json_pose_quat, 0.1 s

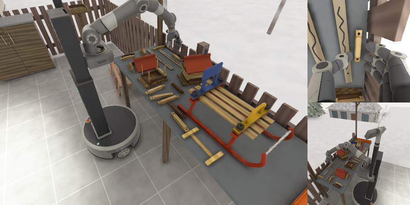R 805 21 123, 25 -2 -97, 97 -7 25, 31, tips 0 -28 176, 30 26 178, 0 26 178, -30 26 178. Base. Camera -172 -1186 867, 37 62 -69, 85 -53 -2
{"arm": {"position": [0.805, 0.021, 0.123], "rotation": [0.091, 0.727, 0.675, 0.086], "gripper": 0.031, "thumb": [0.000, -0.028, 0.176], "index": [0.030, 0.026, 0.178], "middle": [0.000, 0.026, 0.178], "ring": [-0.030, 0.026, 0.178]}, "base": [0.000, 0.000, 0.000]}

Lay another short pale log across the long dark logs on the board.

{"arm": {"position": [0.811, 0.021, 0.090], "rotation": [0.101, 0.726, 0.674, 0.095]}}
